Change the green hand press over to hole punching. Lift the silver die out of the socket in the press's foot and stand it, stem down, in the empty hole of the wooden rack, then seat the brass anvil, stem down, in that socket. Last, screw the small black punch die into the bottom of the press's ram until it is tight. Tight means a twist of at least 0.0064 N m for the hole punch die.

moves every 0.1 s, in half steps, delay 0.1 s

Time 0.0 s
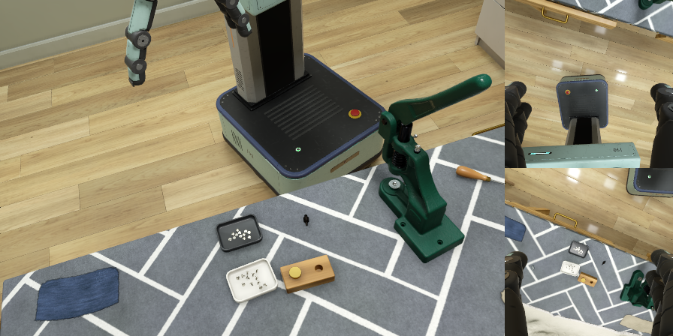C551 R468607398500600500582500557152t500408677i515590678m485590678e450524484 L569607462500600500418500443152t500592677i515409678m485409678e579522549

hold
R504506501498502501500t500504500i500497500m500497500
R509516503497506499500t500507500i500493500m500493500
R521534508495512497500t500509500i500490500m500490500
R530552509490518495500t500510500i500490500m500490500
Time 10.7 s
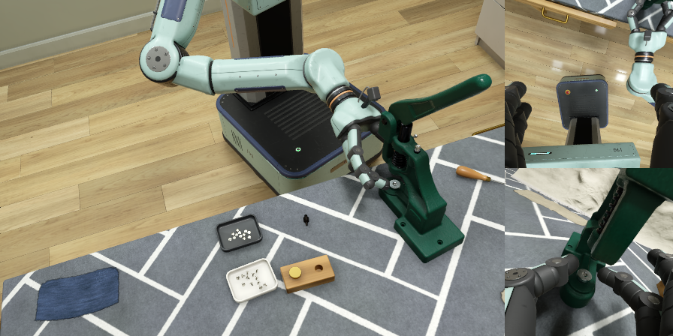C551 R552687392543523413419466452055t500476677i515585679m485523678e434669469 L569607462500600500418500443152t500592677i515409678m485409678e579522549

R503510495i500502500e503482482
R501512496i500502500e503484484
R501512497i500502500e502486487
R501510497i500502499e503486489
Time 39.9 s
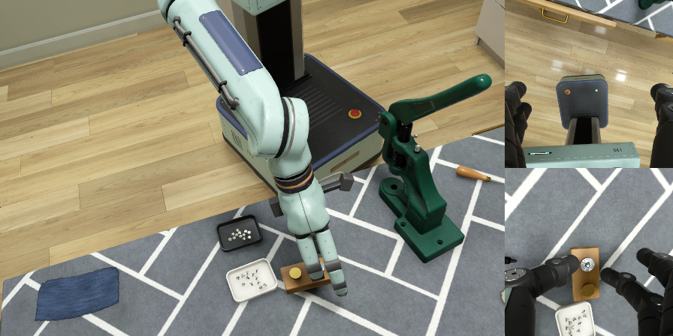C551 R512686349522595478511475404050t500476676i515572680m485527678e457592439 L569607462500600500418500443152t500592677i515409678m485409678e579522549

R481496500485514467500i500502500e405514524
R483496499484514465500i500502500
R484498501486514464500i500502500
R482500502486514464500i500502500
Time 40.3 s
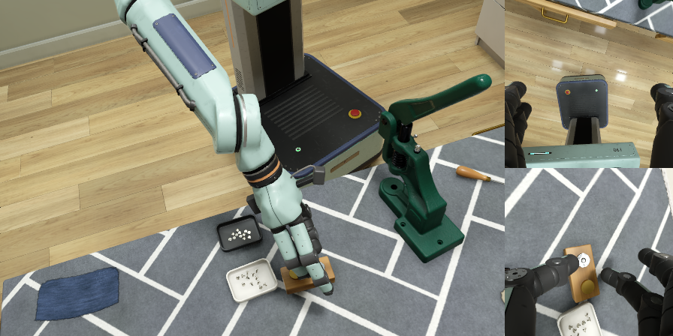C551 R509684349540585466494465407052t500476676i515574680m485527678e438594444 L569607462500600500418500443152t500592677i515409678m485409678e579522549

R484502501485514465500i500502500
R484504501485514467500i500502500
R484504501487514466500i500502500
R484506501486514464500i500502500
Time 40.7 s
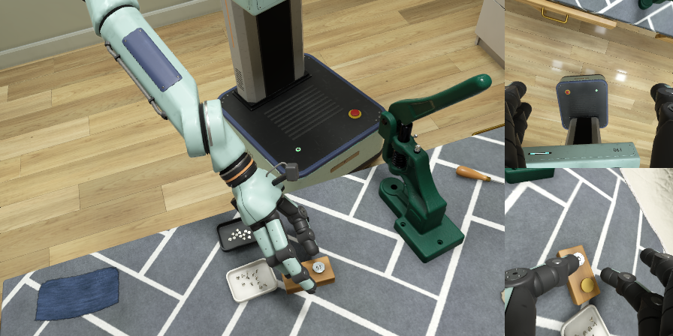C551 R506684348555569453475460412053t500476676i515577680m485527678e424601450 L569607462500600500418500443152t500592677i515409678m485409678e579522549

R484508501485514465500i500502500
R485510501485514467500i500502500
R487510500485514467500i500502500
R487510500485514467500i500503500
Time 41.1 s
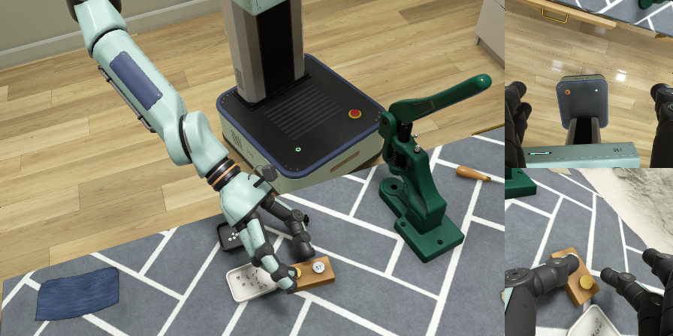C551 R503685348563549441456460420054t500476676i515580680m485527678e413618458 L569607462500600500418500443152t500592677i515409678m485409678e579522549

R487512500486514469500
R488512502489512472500i500503500
R492510501491510478500i500503499e510604545
R494506502493506485500i500504499e510570532
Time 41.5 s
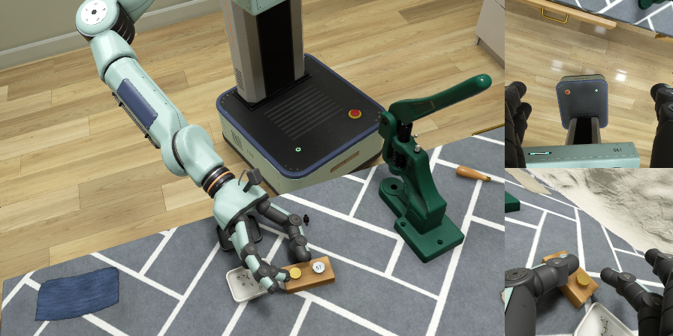C551 R500686348566529431440464428056t500476676i515583680m485527678e409643469 L569607462500600500418500443152t500592677i515409678m485409678e579522549

R500502500496502493500
R500502500
Ri500503499
hold
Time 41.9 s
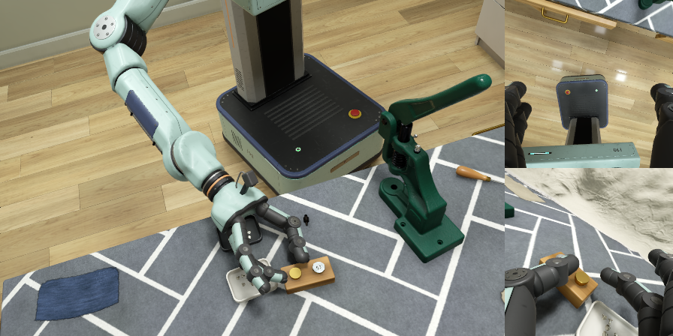C551 R499687348565523428436466431058t500476676i515587679m485527678e411652473 L569607462500600500418500443152t500592677i515409678m485409678e579522549

Rm500498500
Ri500502500m500496500
hold
hold
hold
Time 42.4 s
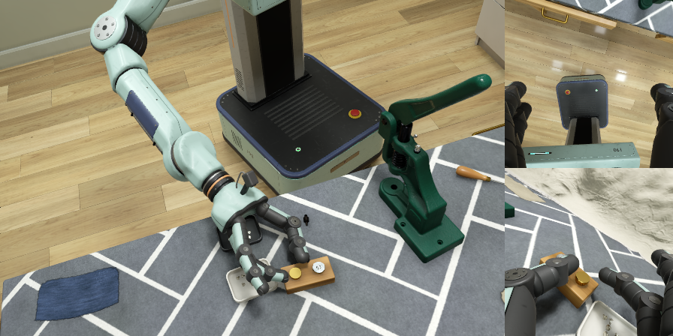C551 R500687348566523428436466431058t500476676i515591678m485524678e411653473 L569607462500600500418500443152t500592677i515409678m485409678e579522549

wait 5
R500502500
R502508499500498500500
R503514497500494500500
R504516494500492500500
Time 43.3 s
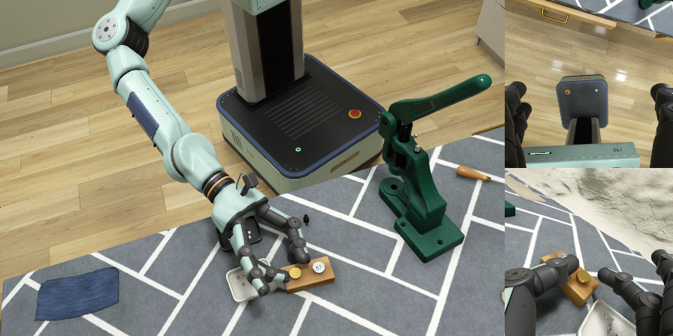C551 R500688347567523429437466430058t500476676i515591678m485523678e413656474 L569607462500600500418500443152t500592677i515409678m485409678e579522549

R505518496
R504516499500498500500
R502510499
R502506499
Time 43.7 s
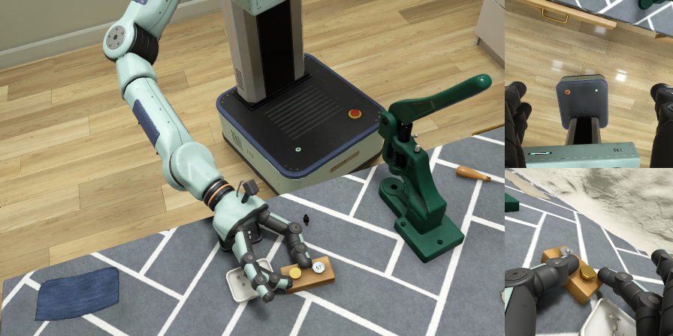C551 R501691347569523431439466428058t500476676i515591678m485523678e416659474 L569607462500600500418500443152t500592677i515409678m485409678e579522549

hold
Rt500498501
hold
Rt500496502
hold
Rt500498501m500491497
Rt500508499
Rt500513495m500491497
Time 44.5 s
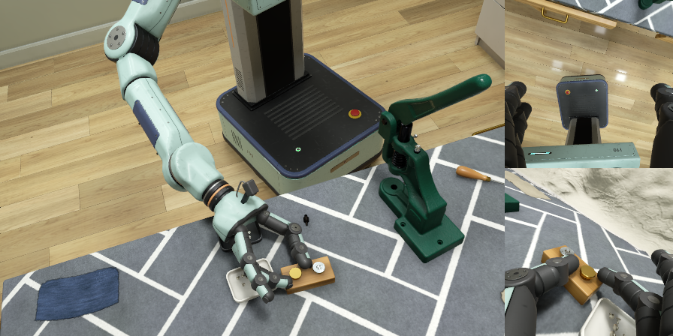C551 R500691347569523431439466428057t500476677i515591678m485521677e416660474 L569607462500600500418500443152t500592677i515409678m485409678e579522549

Rm500491497
hold
Rt500506498m500490496
hold
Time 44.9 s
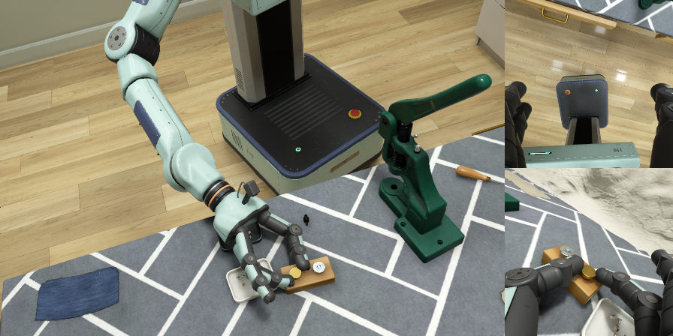C551 R501692347569523431439466428050t500482675i515591678m485519676e416660474 L569607462500600500418500443152t500592677i515409678m485409678e579522549

hold
hold
hold
R500500500495498504500
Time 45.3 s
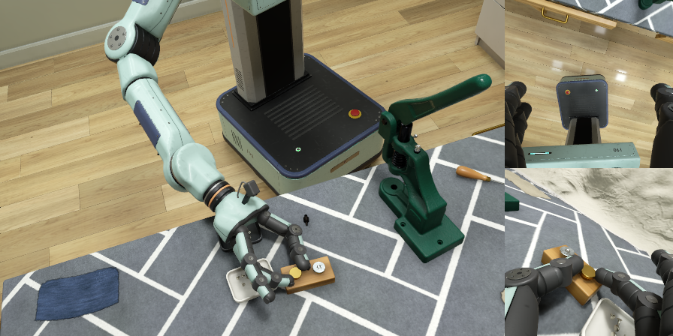C551 R501692347569523431439466428050t500482675i515591678m485518676e416660474 L569607462500600500418500443152t500592677i515409678m485409678e579522549

R502498499492496507500
R502496499
R502492499
R500486500
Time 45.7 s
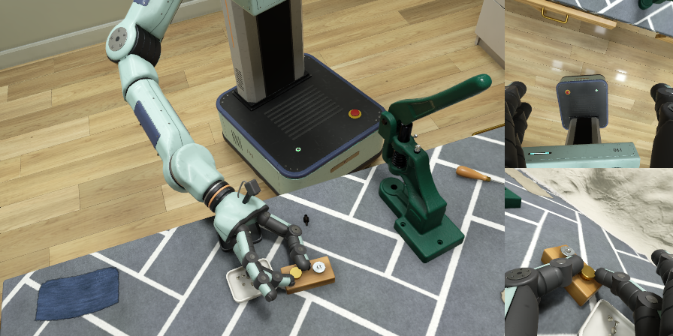C551 R501691347569522431442462429050t500482675i515591678m485518676e417661474 L569607462500600500418500443152t500592677i515409678m485409678e579522549

R501484502
R501490502
hold
hold
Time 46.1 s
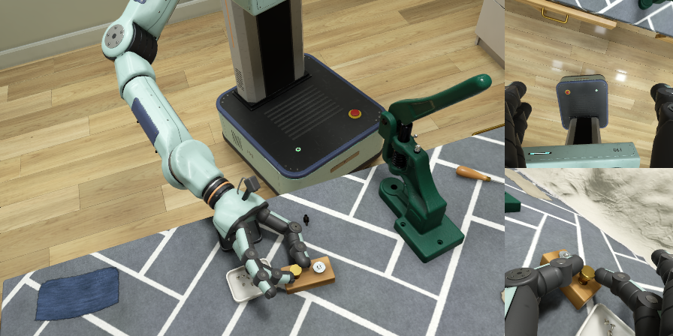C551 R501689347569522431441462429050t500482675i515591678m485518676e415659474 L569607462500600500418500443152t500592677i515409678m485409678e579522549

R500492500
R500486500
R500486500
R501490502
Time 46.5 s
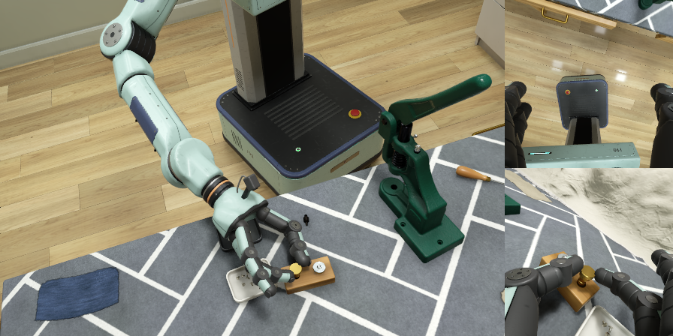C551 R501687347569522431441462429050t500482675i515591678m485518676e415657474 L569607462500600500418500443152t500592677i515409678m485409678e579522549

R506488506
R514484512500502500500
R527482525500504500500
R537484536500506500500
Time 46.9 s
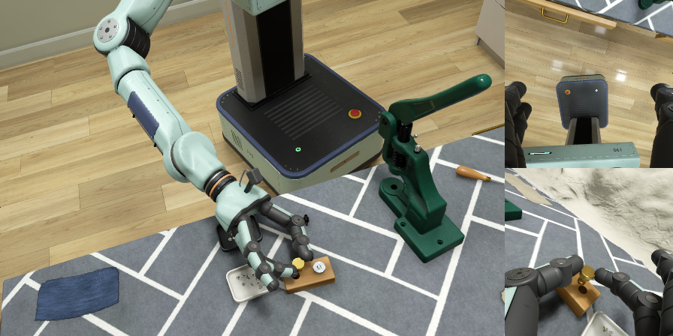C551 R503685349568522431441462429050t500482675i515591678m485518676e413654473 L569607462500600500418500443152t500592677i515409678m485409678e579522549

R544490545500508500500
R543496549500508500500e488414468
R544500551502510499500e502430468
R549502555502514499500e511446469
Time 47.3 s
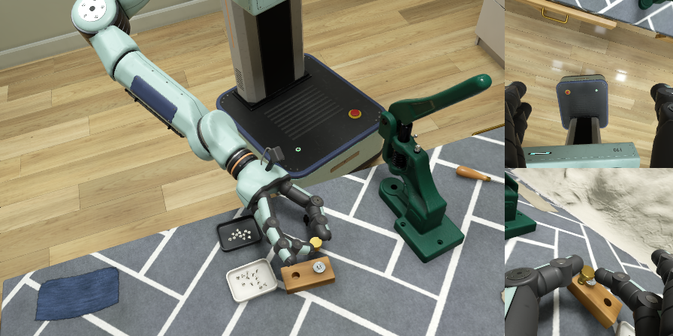C551 R513683359564522426436462433050t500482675i515591678m485518676e408634466 L569607462500600500418500443152t500592677i515409678m485409678e579522549

R556502562500516500500e520464470
R562504568501516502500
R565502571501518502500
R566504573500518500500
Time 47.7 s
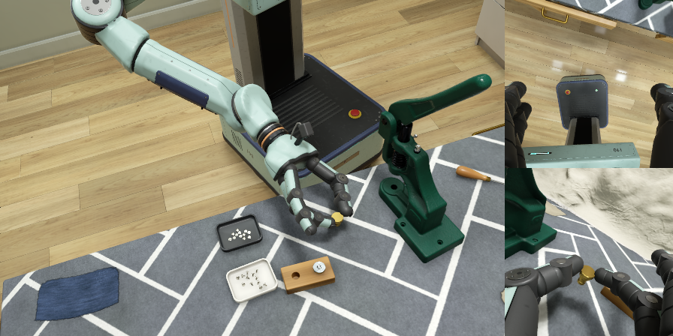C551 R523684371556523420429462440050t500482675i515591678m485518676e411629462 L569607462500600500418500443152t500592677i515409678m485409678e578522549

R568504573500518500500
R567502564500516500500
R565500552498512501500e554570493
R562500535498508501500
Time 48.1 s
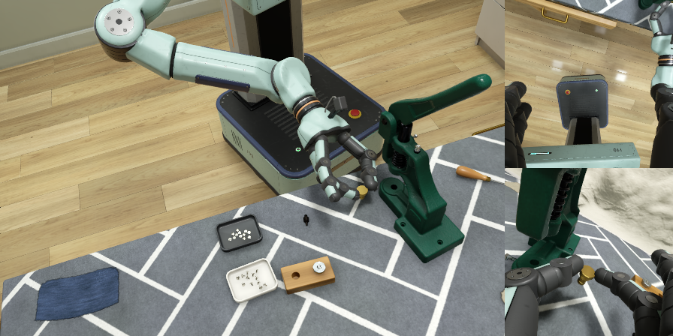C551 R537684386546523414423462449050t500482675i515591678m485518676e421639458 L569607462500600500418500443152t500592677i515409678m485409678e578522549

R560498523500504500500
R552498512
R543500509
R532500507
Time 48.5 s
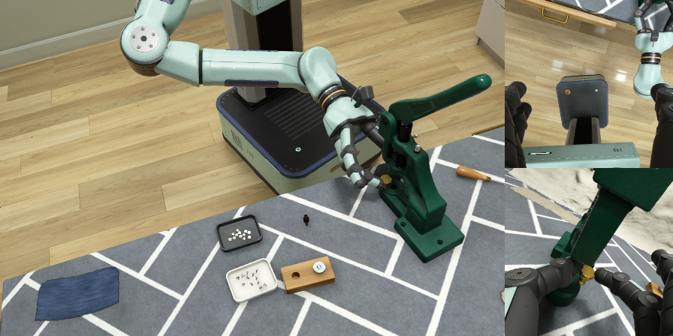C551 R549684390543523413421462451050t500482675i515591678m485518676e431648456 L569607462500600500418500443152t500592677i515409678m485409678e579522549

R522498503
R511498503
hold
hold
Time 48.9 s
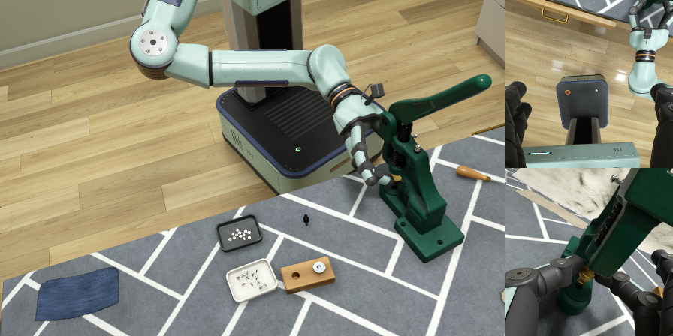C551 R553684391543523413421462451050t500482675i515591678m485518676e436650455 L569607462500600500418500443152t500592677i515409678m485409678e578522549

hold
R502500499503500501500
R501502497506500504500
R501504497509500508500
R501506497512500511500
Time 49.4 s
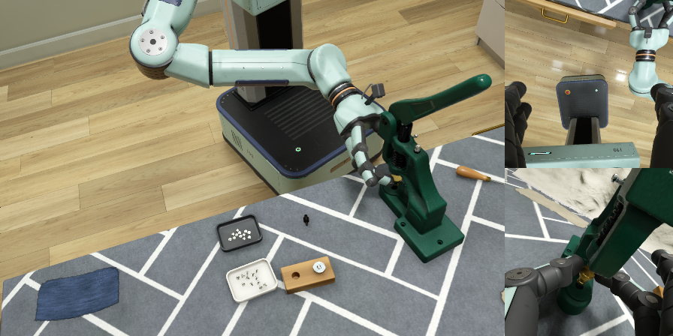C551 R553685391543525413422462450050t500482675i515591678m485518676e436649454 L569607462500600500418500443152t500592677i515409678m485409678e579522549

R502504499511500509500
R499504498509500508500
R499504498
R501502497
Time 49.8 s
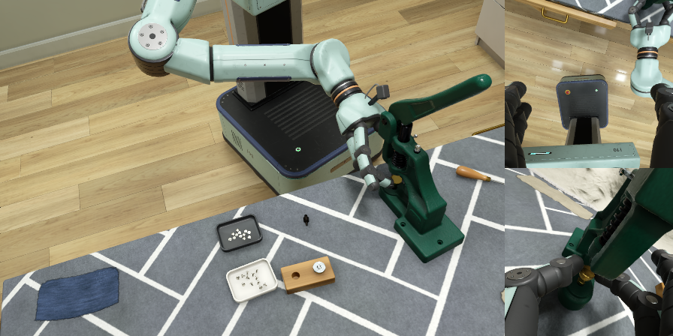C551 R553686391541534415424461448050t500482675i515591678m485518676e437645452 L569607462500600500418500443152t500592677i515409678m485409678e579522549

R502502499
R502502499
R501502497
R501502497
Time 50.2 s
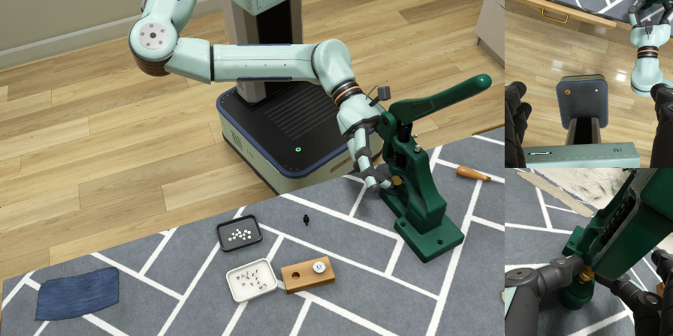C551 R553687390541535416425461447050t500482675i515591678m485518676e438644451 L569607462500600500418500443152t500592677i515409678m485409678e579522549

R500504500495500497500
R499504503490500495500
R499504503
hold
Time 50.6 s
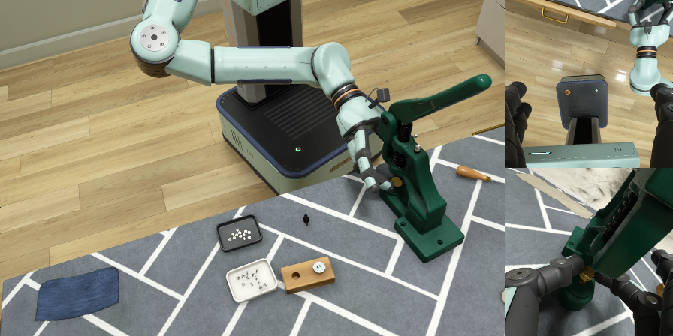C551 R553687390541531414424460449050t500482675i515591678m485518676e438646452 L569607462500600500418500443152t500592677i515409678m485409678e579522549

hold
R499504503493500498500
R497508505488500495500
R497510505490500495500
